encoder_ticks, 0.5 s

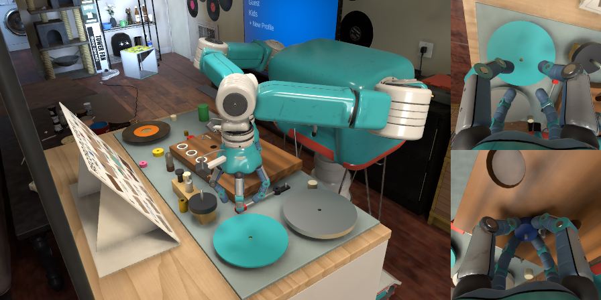R joints 114 14 -81 72 -73 86 84, 433 90 63, 0 0 -100, -100 5 0, 25, tips 0 -18 123, 19 0 123, 0 20 123, -19 0 123. L joints 106 59 -80 71 -74 97 2, 573 289 138, 1 0 -100, 83 -56 1, 47, tips 0 30 123, 30 0 123, 0 -30 123, -30 0 123. Torso joints 273. Base. Camera 883 797 584, -42 -76 -49, -86 51 -6
3343,2205,1132,2869,1218,3027,3003,25,0,-18,123,19,0,123,0,20,123,-19,0,123,3253,2718,1134,2858,1201,3155,2065,47,0,30,123,30,0,123,0,-30,123,-30,0,123,273,0,0,2048

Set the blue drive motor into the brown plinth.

3335,2201,1127,2870,1211,3019,3004,10,0,-5,116,1,0,113,0,1,113,-1,0,113,3253,2717,1134,2856,1201,3155,2064,47,0,30,124,30,0,123,0,-30,123,-30,0,123,273,0,0,2048
